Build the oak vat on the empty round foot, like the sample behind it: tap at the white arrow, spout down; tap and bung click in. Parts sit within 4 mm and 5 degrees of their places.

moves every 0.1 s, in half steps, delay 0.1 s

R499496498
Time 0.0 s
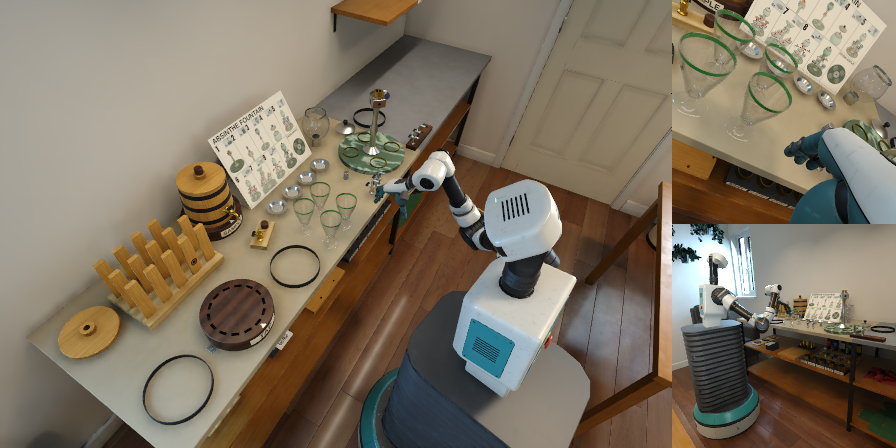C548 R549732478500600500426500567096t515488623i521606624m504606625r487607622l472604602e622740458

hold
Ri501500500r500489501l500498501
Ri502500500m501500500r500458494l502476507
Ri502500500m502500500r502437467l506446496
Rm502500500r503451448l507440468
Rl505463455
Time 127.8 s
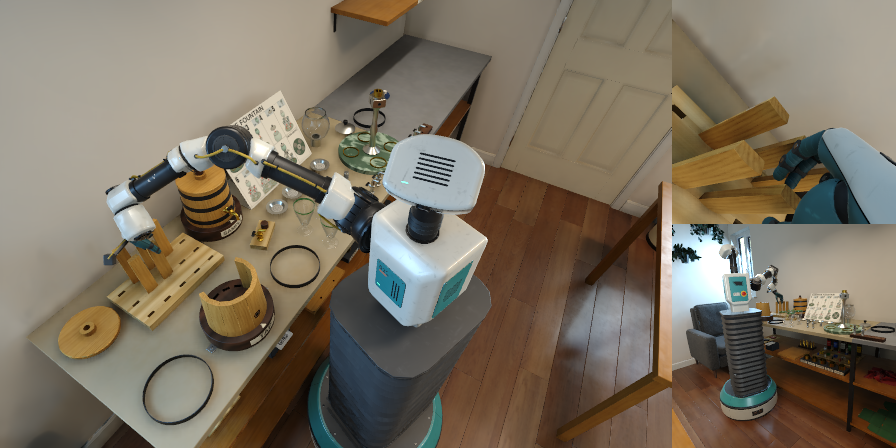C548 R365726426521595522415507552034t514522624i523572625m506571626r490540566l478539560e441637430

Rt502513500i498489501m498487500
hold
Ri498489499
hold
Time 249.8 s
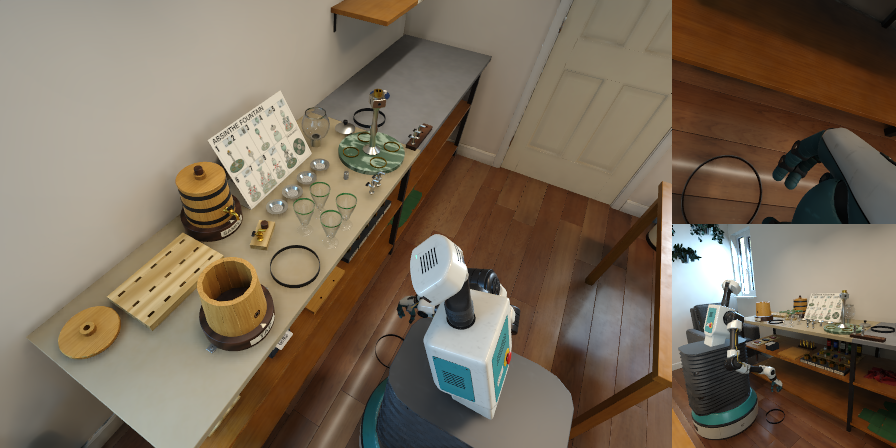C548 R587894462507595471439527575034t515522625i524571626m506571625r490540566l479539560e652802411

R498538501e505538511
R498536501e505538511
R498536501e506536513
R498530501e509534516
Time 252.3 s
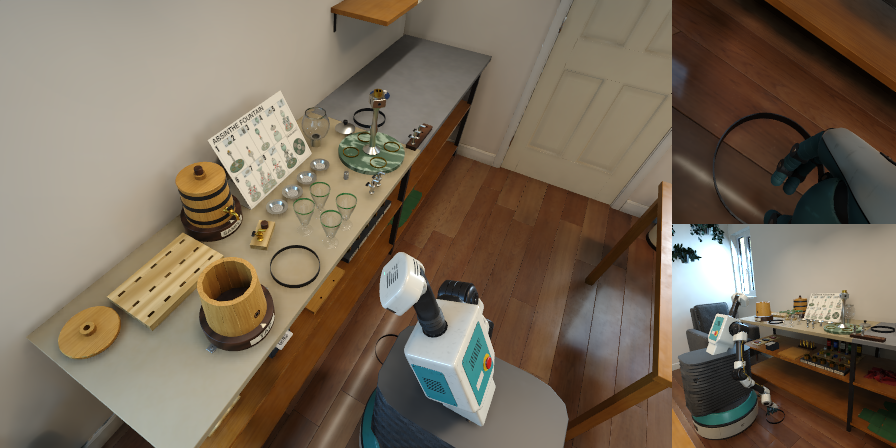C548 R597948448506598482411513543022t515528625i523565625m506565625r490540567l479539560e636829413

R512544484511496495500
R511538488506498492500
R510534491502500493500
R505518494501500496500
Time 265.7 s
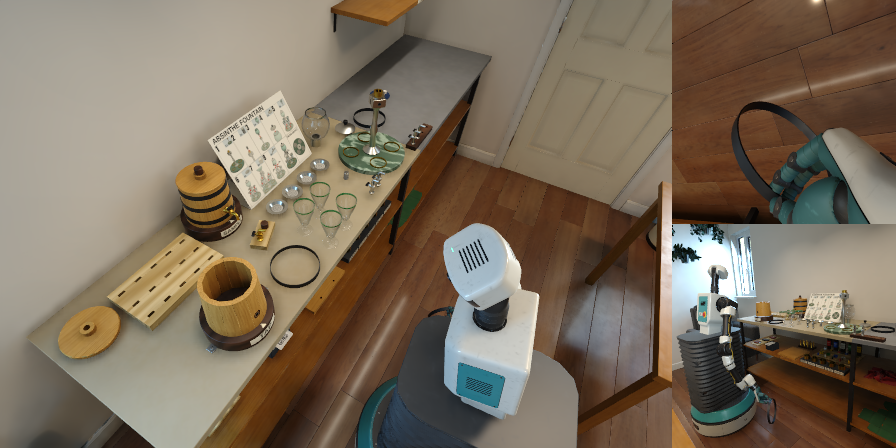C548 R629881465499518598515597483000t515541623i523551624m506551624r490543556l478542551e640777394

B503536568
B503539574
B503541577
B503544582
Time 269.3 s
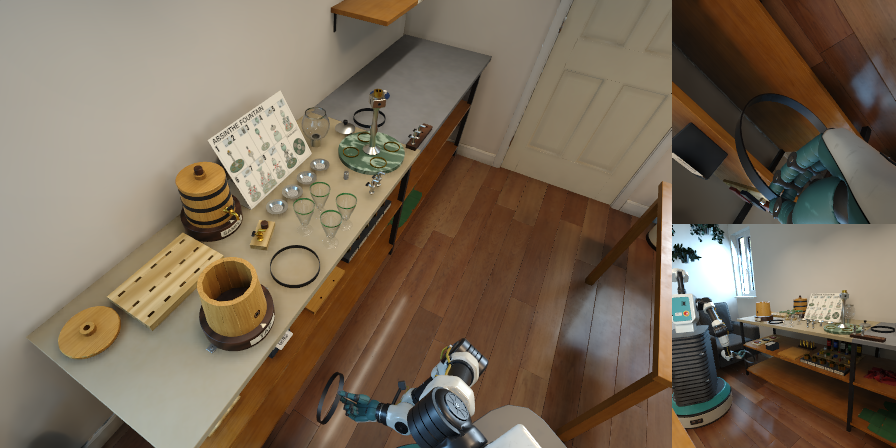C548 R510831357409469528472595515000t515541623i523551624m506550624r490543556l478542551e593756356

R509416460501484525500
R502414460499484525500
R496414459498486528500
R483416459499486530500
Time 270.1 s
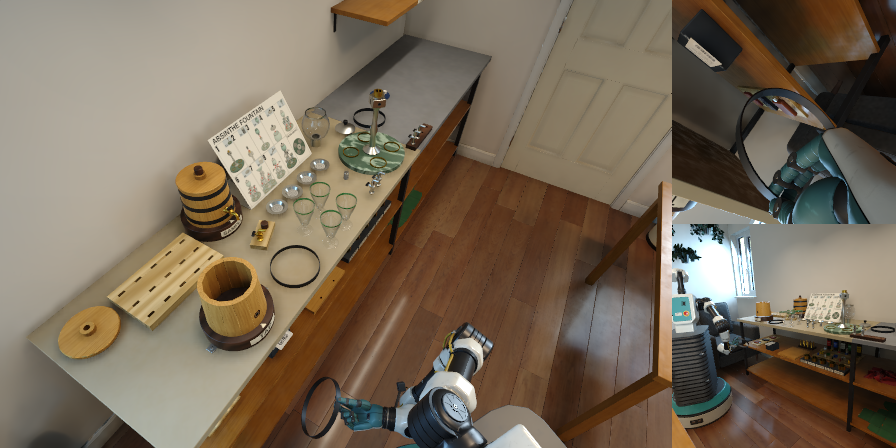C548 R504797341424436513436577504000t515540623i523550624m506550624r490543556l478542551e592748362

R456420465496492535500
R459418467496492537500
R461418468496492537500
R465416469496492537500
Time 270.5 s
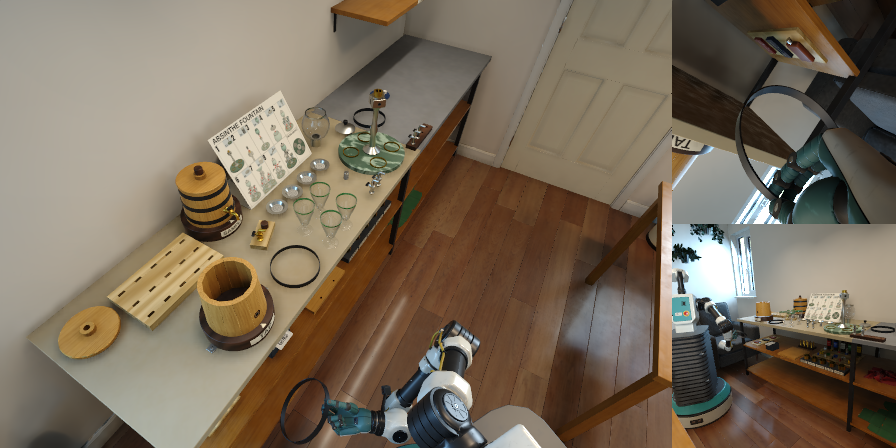C548 R496780334442420511419558498000t514540623i523550624m506550624r490543556l478542551e584751365

R470416469496494537500
R474418470496496537500
R475422472496498537500
R474436476497500530500
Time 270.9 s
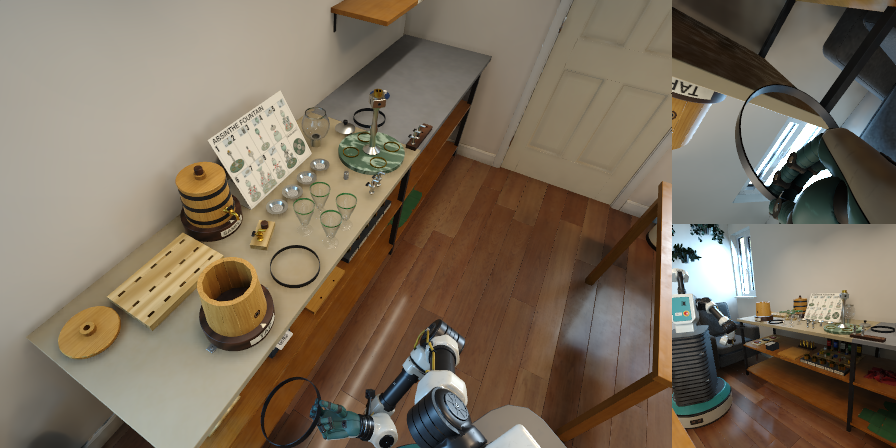C548 R492765329460409512408539494000t514540623i523550624m506550624r490543556l478542551e578753366

R476454482501504523500
R486476489502504512500
Rt507543473i493475484
R502496499
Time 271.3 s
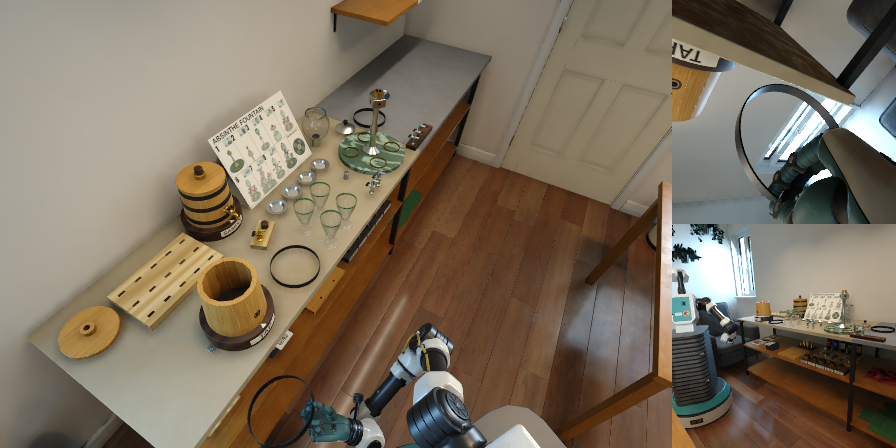C548 R489758326473405513404526496000t514540623i523550624m506550623r490543556l478542551e571757366

hold
R498496499501500502500
R484490496501506504500t507543472i493476485
R469482495504512507500
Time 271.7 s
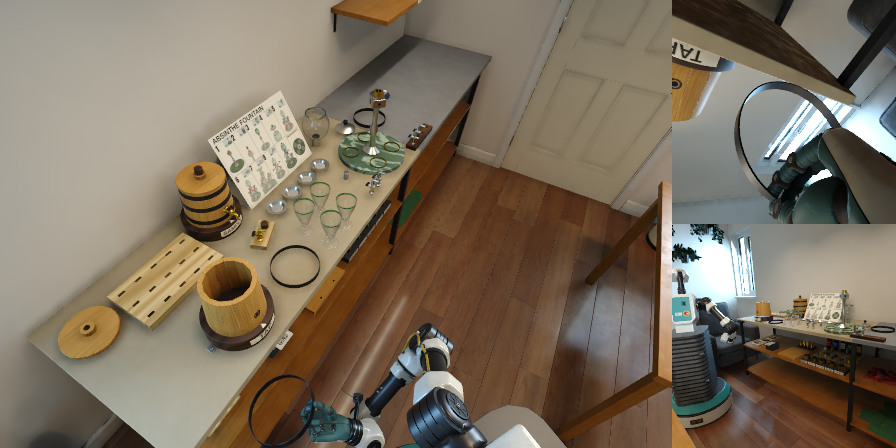C548 R488757326474404513403526497000t514539623i523550624m506550623r490543556l478542551e570758365

R457474494509518508500
R450474494509520508500
R444476494509522508500
R439480493509522508500
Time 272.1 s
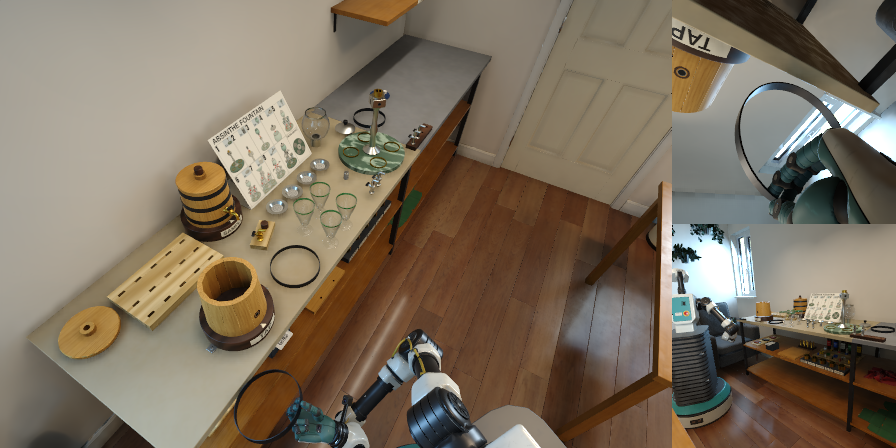C548 R479753325480403511403521509000t514539623i523550624m506550623r490543556l478542551e564762363

R435488492509520508500
R431496492506516507500
R431504492506514505500
R431506492506512505500
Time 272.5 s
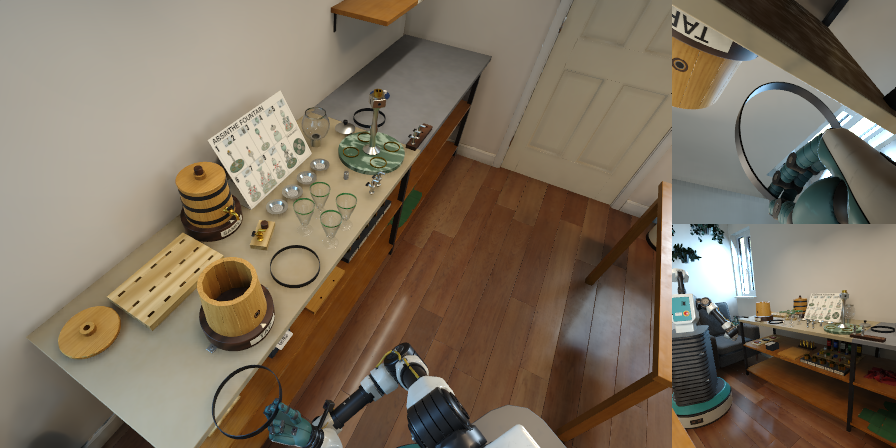C548 R465752324487401508404515523000t514539623i523550624m506550623r490543556l478542551e553769357

R431506492506512505500
R431506492506512505500
R433506491506512505500
R437510492506512505500
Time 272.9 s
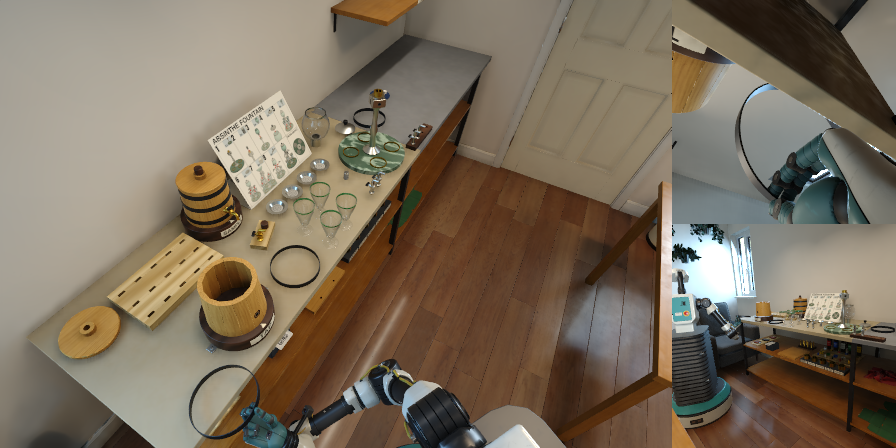C548 R449755322491401505406510534000t514539623i523550624m506550623r490543556l478542551e539776345

R455516495502510501500
R474524497501506498500
R491530497498502494500
R499528498498500494500
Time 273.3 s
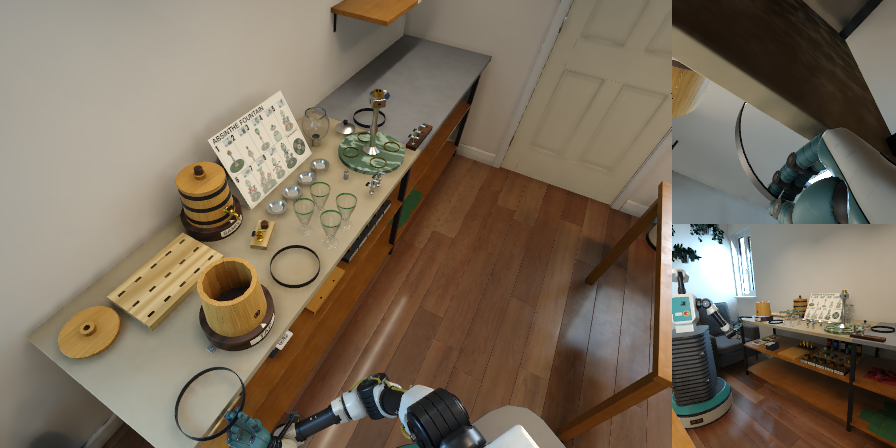C548 R442760321490401504408511538000t514539623i523550624m506550623r490543556l478542551e533779338

R504526499498500494500
R504522499498500494500t508544472m497476482
R504518499
R502514499499500496500
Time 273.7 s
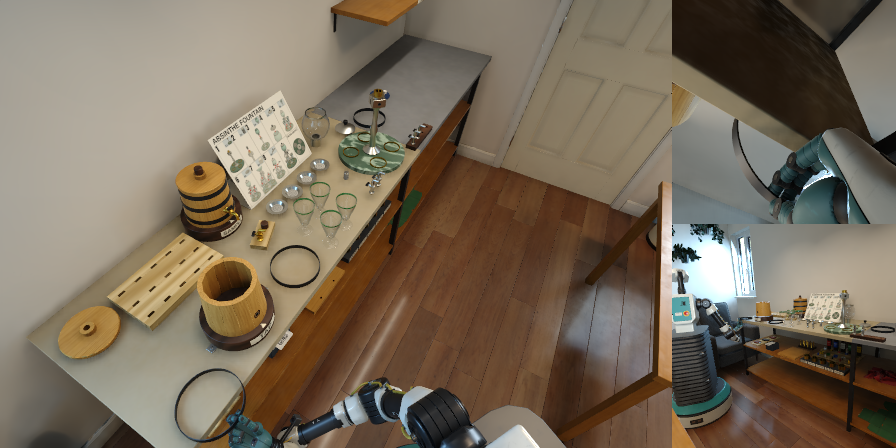C548 R442765321487401506409514538000t514540623i523550624m506550624r490543556l478542551e534780336

R502506499
R502500499
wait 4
R504496499
hold
R504496499
hold
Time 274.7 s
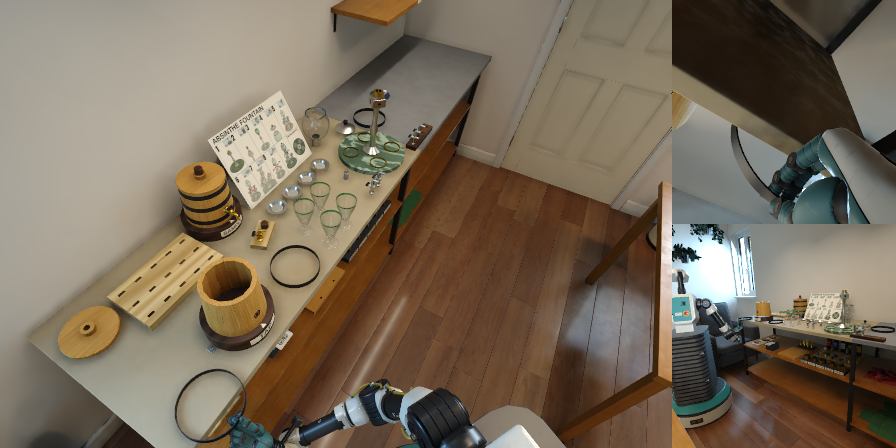C548 R442767321486401506409515538000t514540623i523550624m506550624r490543556l478542551e535780335

hold
Rt503524489i497487493m498486491
Rt500501500i500499500m500499500
Rt500498500i499502500m500502500
Rt499497499i497505500m500504499
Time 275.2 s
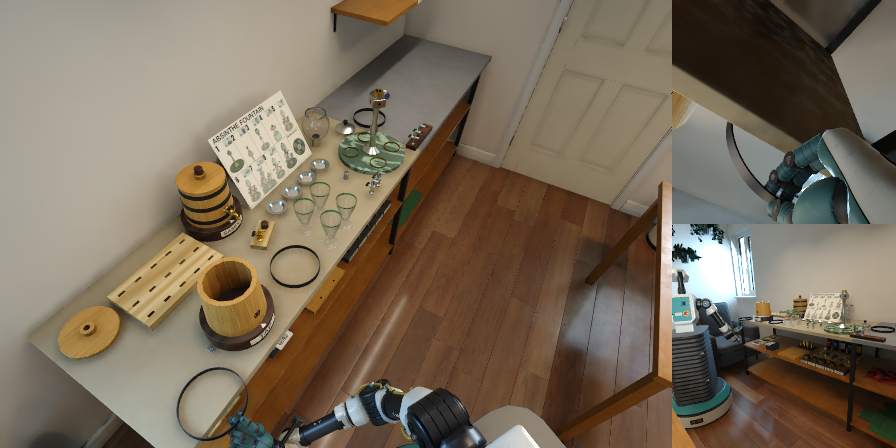C548 R442767321486401506409516538000t515538624i526550624m507552625r490543556l478542551e535780335

Rt500491499i500510500m500512499r500499502l500499501
Rt500489500i500513501m499514500r500498506l501497503
Rt501493501m499509501r500499504l500499504
Rm500503501r500497504l500499503
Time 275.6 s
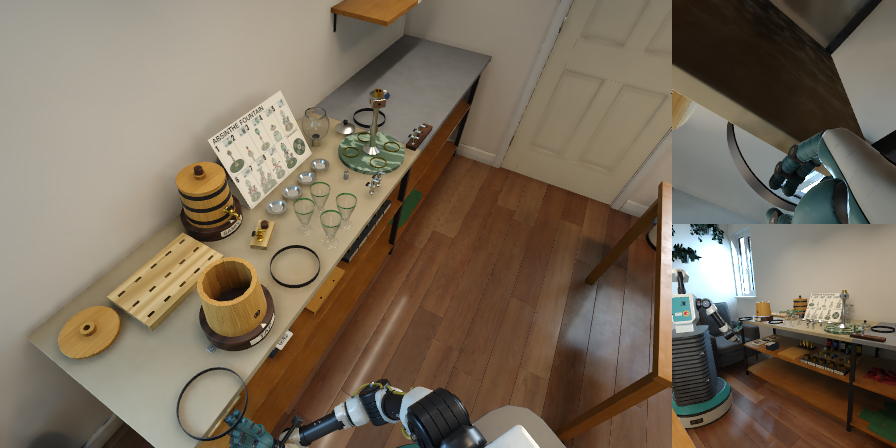C548 R442767321486401506409516538022t515528624i524564625m506565624r490542561l478540554e535780335

Rt500501501m500500501r500499504l500501504
Rr500498503
Rr500500502
Rr500500502l500500501
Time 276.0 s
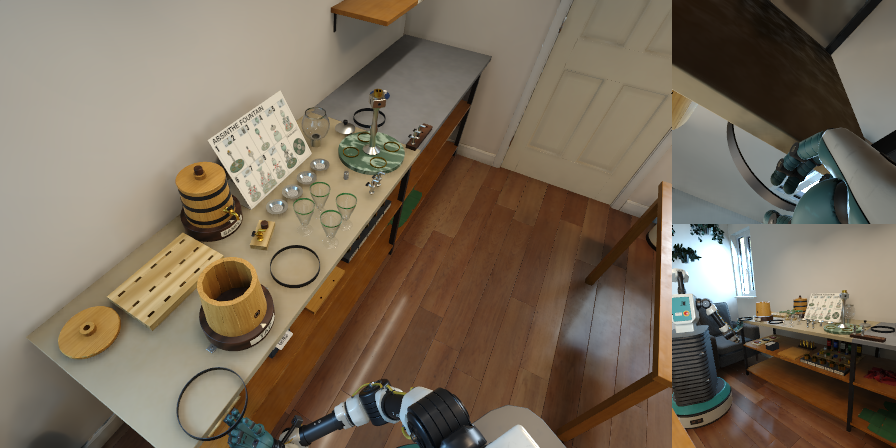C548 R442767321486401506409516538022t515528625i524565625m506565625r490540565l478541558e535780335

R504504499
R505516496
R509526495l501499501
R514528492
R526520484
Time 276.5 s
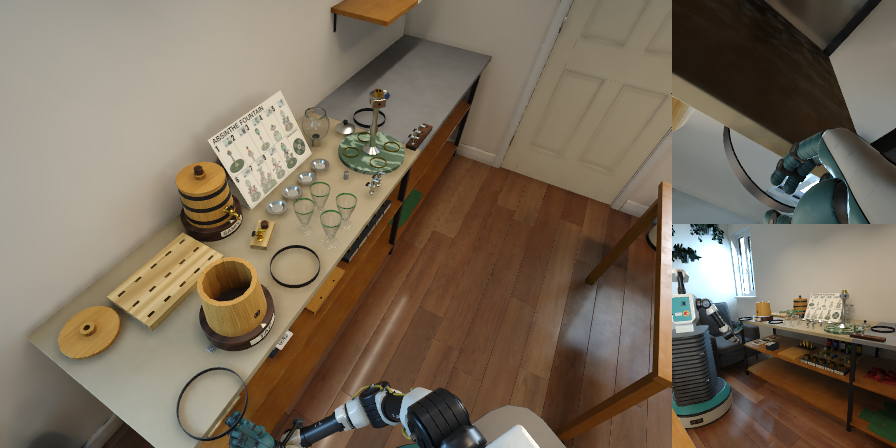C548 R443771320486401506409516538022t515529625i524565625m506565625r490540566l478540559e535781333

R544510472l500499501
R562500464
R569498460
R562498463
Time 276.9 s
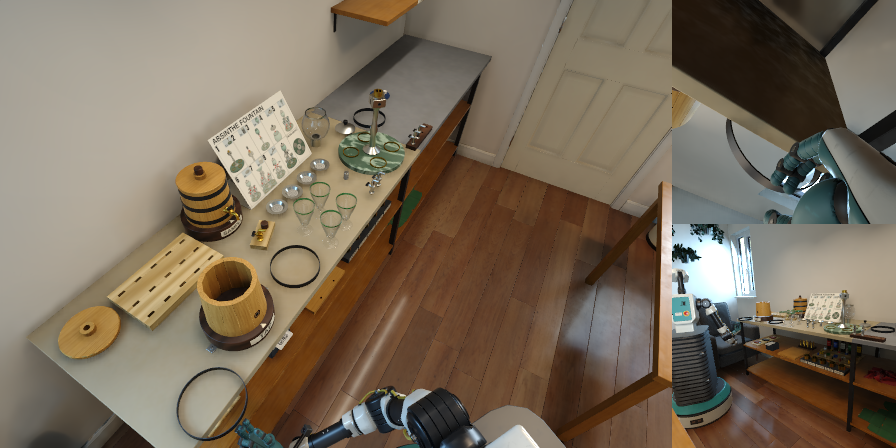C548 R453774314485401506409516538022t515529625i524565625m506565625r490540566l478539560e544784331

R551498468
R533498479
hold
hold
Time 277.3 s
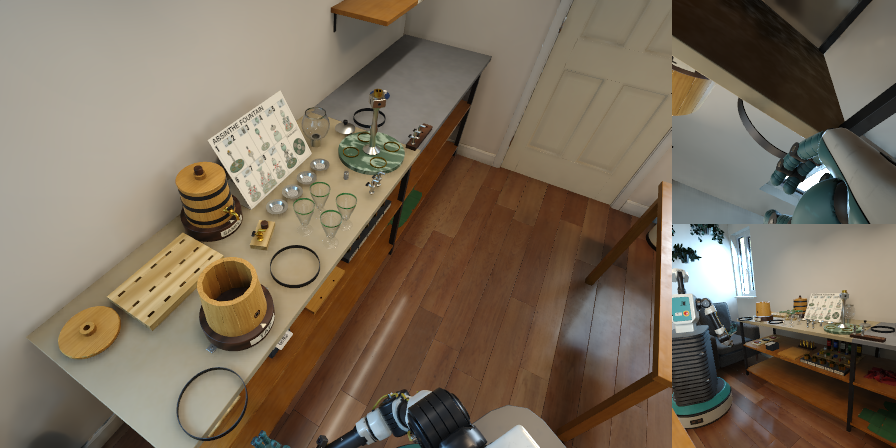C548 R461774309485401506409516538022t515529625i524565625m506565625r490540566l478539560e550785329

R502496499
hold
R502494499
R502486499e500490500
R502472499e499476498
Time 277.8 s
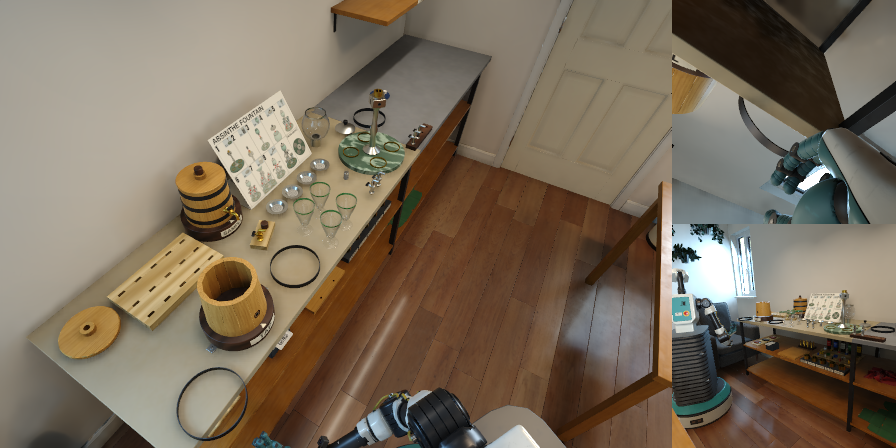C548 R461774309485401506409516538022t515529625i524565625m506565625r490540566l478539560e550784329

R502460499499500502500e499462496
R504452499e499456496
R502446499e502454499
R502444499e502454501
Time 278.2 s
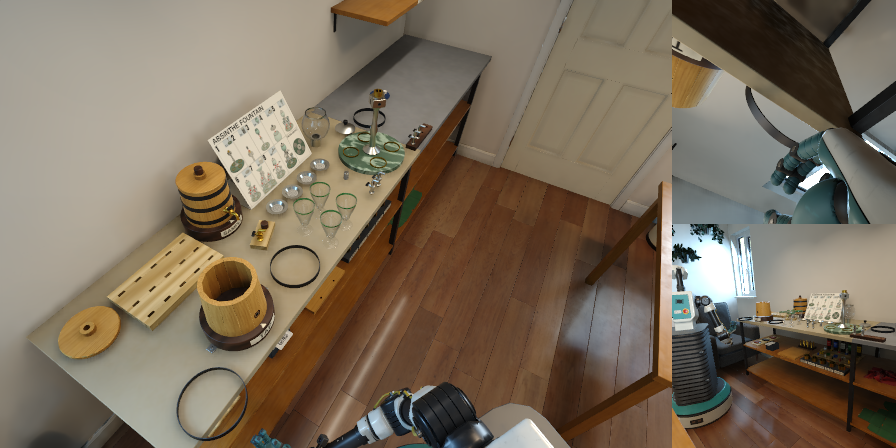C548 R461765309487401507409515538022t515529625i524565625m506565625r490540566l478539560e550776329

R502448499e502454499
R502454499e501454498
R502456499e499454498
R502454499e499454498
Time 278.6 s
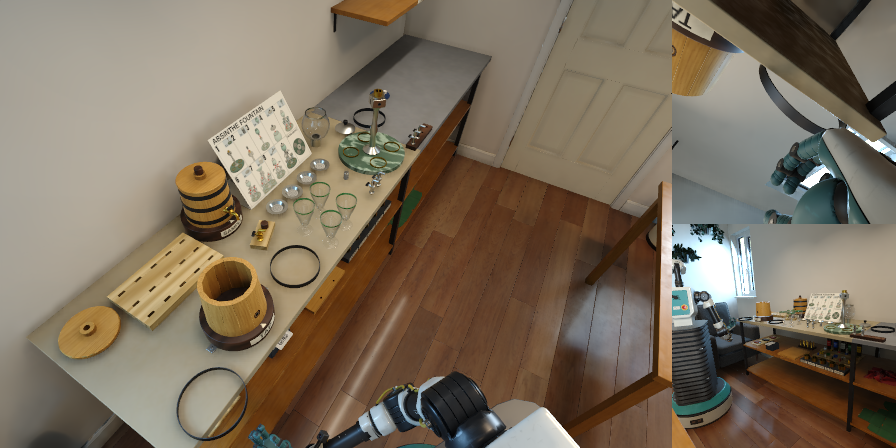C548 R461755309486401507409515538022t515529625i524565625m506565625r490540566l478539560e550767329

R502456499e499454498
R501454498e499454498
R501458498e499456498
R502454499e500456500
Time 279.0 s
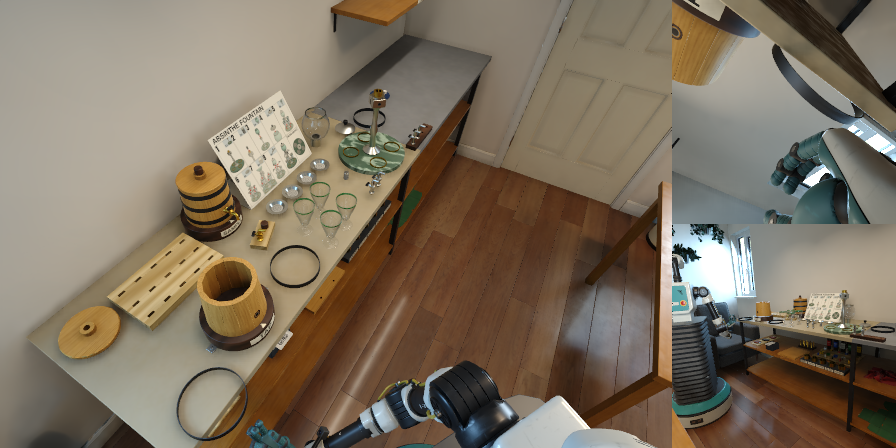C548 R461746309486401507409515538022t515529625i524565625m506565625r490540566l478539560e550757328

R502456499e499454498
R502452499e500454500
R501456498e499454498
R501456498e500456500
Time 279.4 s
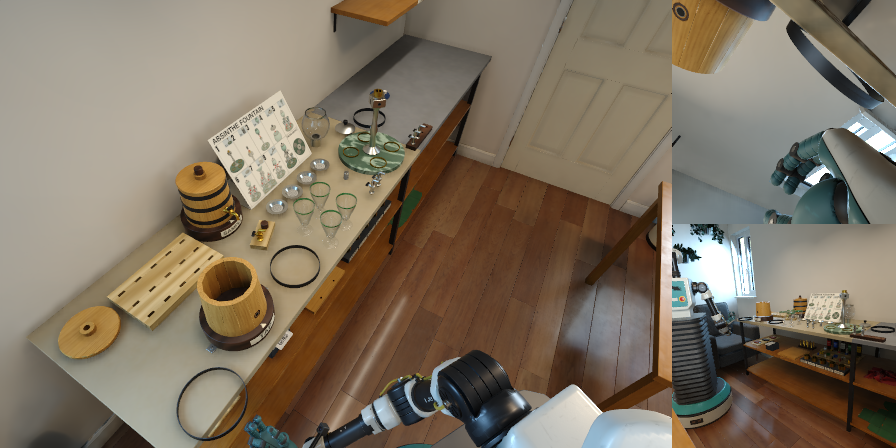C548 R461737309487401507409515538022t515529625i524565625m506565625r490540566l478539560e550748328

R501458498e500456500
R502460499e500456500
R502460499e500456500
R502458499e500456500
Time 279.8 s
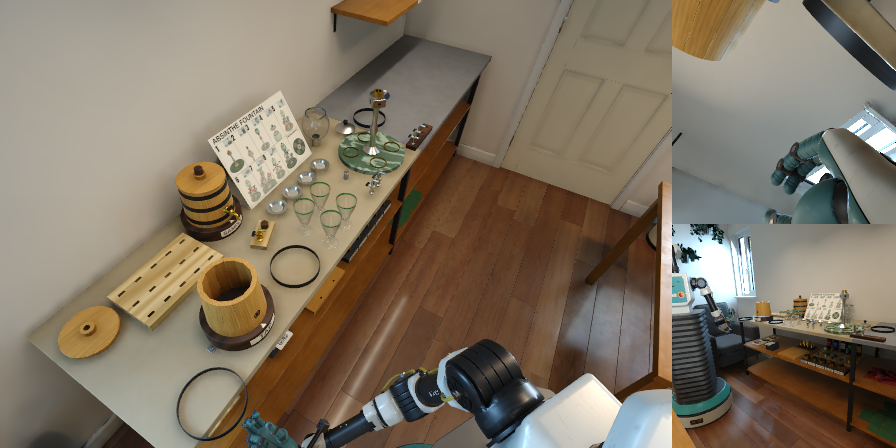C548 R462729309486401507409515538022t515529625i524565625m506565625r490540566l478539560e550739327

R501458498499500498500e500456500
R501464498e499456496
R499474498e496460495
Re495478497
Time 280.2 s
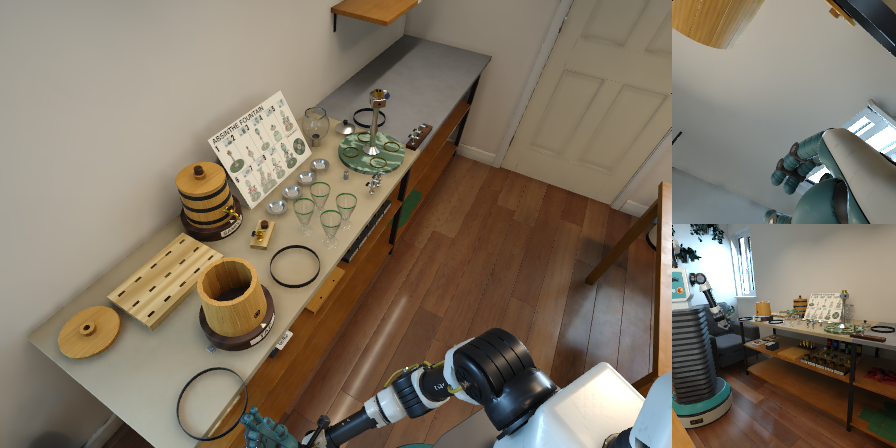C548 R462723309485401507409516538022t515529625i524565625m506565625r490540566l478539560e551733327

hold
hold
hold
R502494499
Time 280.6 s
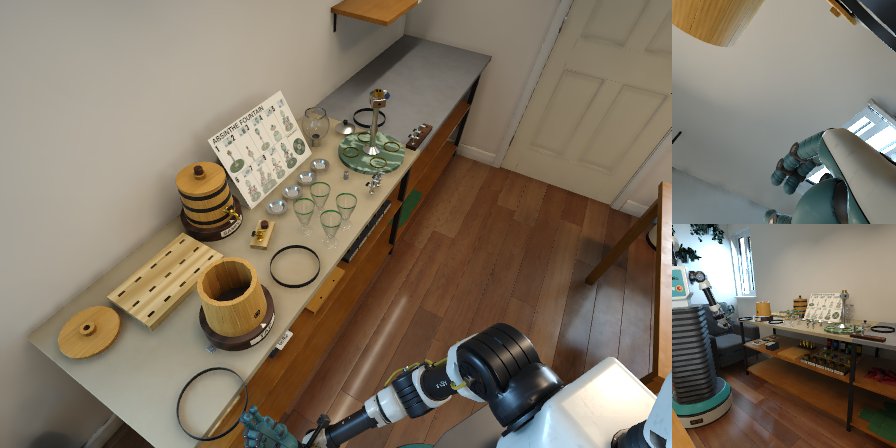C548 R461722309485401507409516538022t515529625i524565625m506565625r490540566l478539560e550730326

hold
B499499500
B496496501
B491493503
B487489504
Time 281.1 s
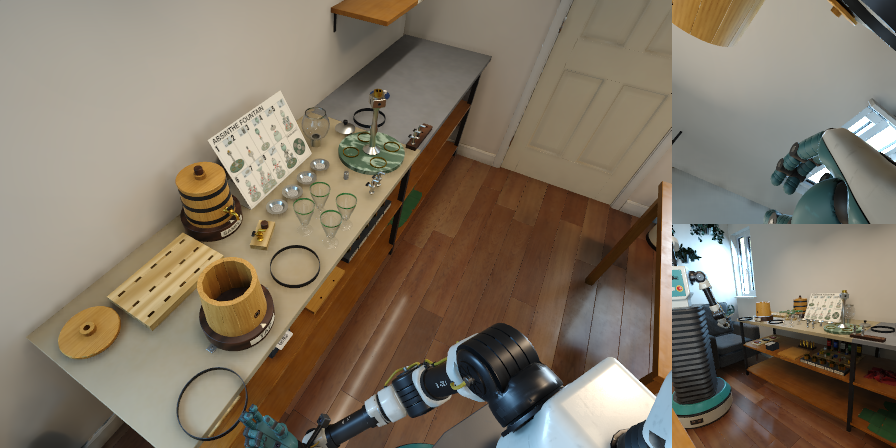C548 R462722310485401507409516538022t515529625i524565625m506565625r490540566l478539560e551730328

B483486506
B480483506
B476480508
B473477508
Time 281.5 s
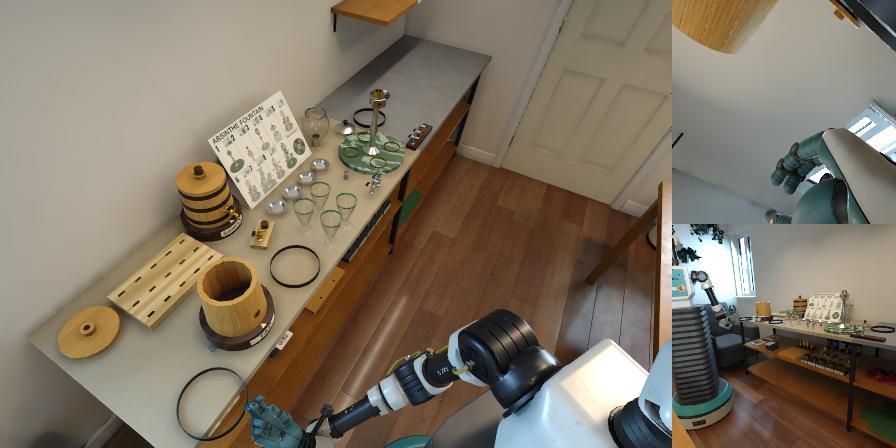C548 R464722316485401507408516537022t515529625i524565625m506565625r490540566l478539560e553730334

B470474510
B468472510
B465470511
B463469511
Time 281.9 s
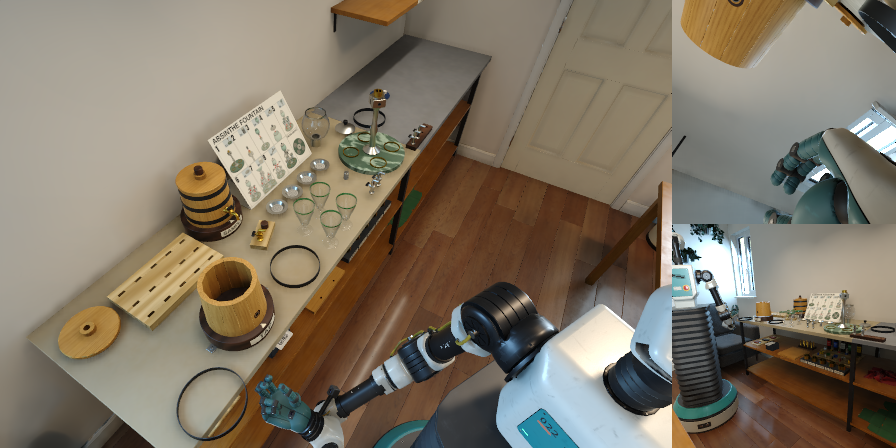C548 R468722327485401506407516534022t515529625i524565625m506565625r490540566l478539560e556730348

B462468512
B461467513
B461466513
B460466513
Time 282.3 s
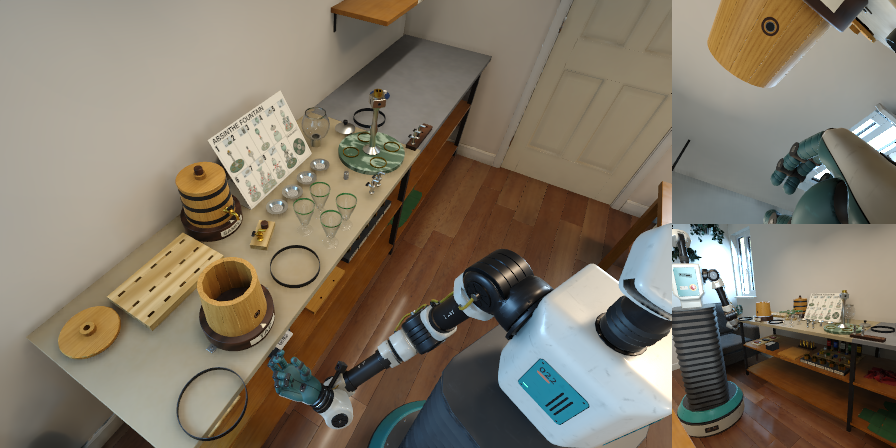C548 R474722342485401506406516531022t515529625i524565625m506565625r490540566l478539560e561730366

B460466512
B461467512
B463468512
B464469512
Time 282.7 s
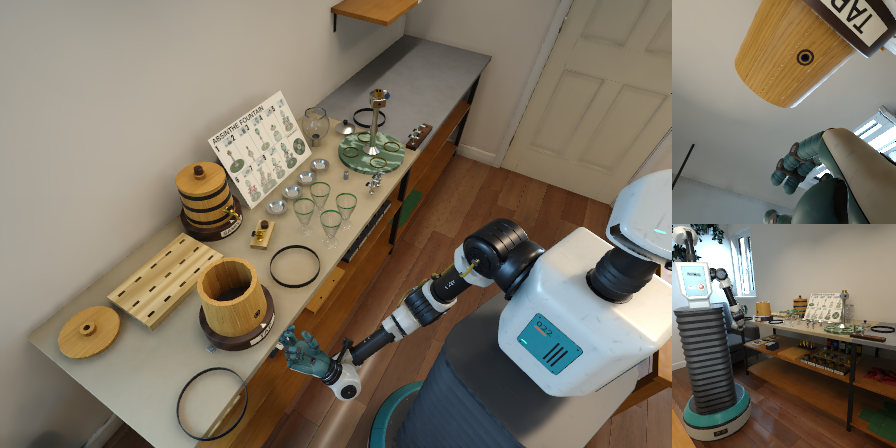C548 R480721361485401505405516527022t515529625i524565625m506565625r490540566l478539560e566730390

B466471511
B469473510
B471476509
B474478508
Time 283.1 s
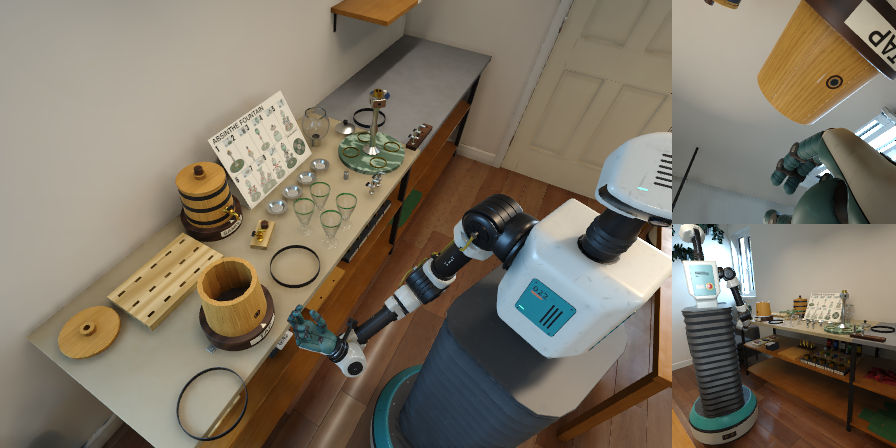C548 R484721374485401505404516524022t515529625i524565625m506565625r490540566l478539560e569730405

B478481507
B481484506
R499498496502500499500 B485487505
B489491503
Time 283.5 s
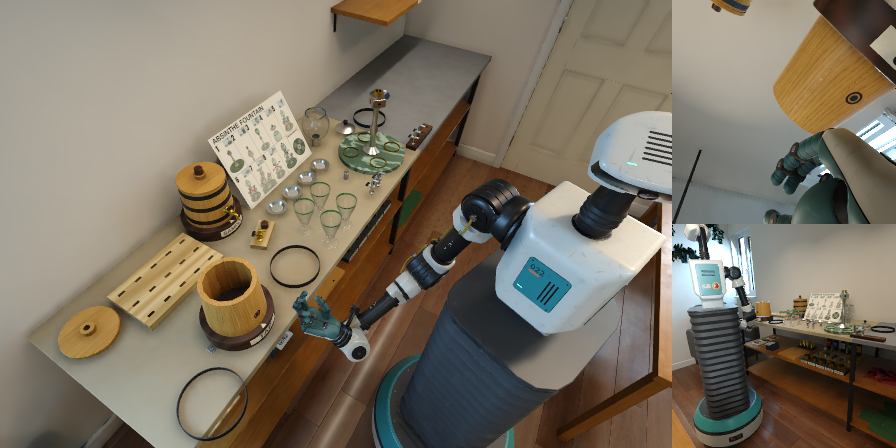C548 R486721382485401504404516522022t515529625i524565625m506565625r490540566l478539560e570730413

B493494502
hold
hold
R499498496
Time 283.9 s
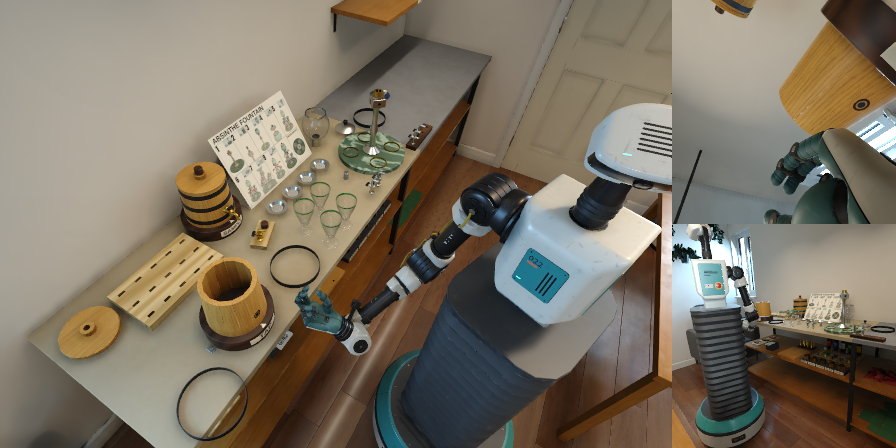C548 R487721386484401504404516522022t515529625i524565625m506565625r490540566l478539560e571730418

hold
hold
hold
hold
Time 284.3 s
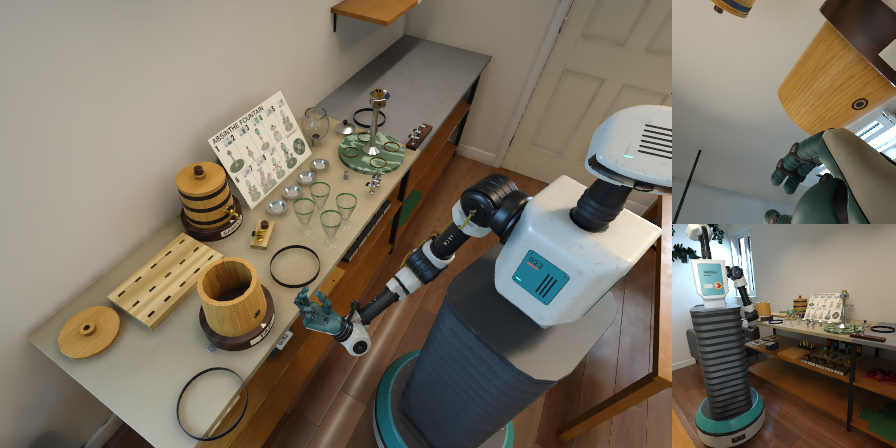C548 R486722385484401504404516522022t515529625i524565625m506565625r490540566l478539560e571730417

hold
hold
R501474498
R501450498498500501500
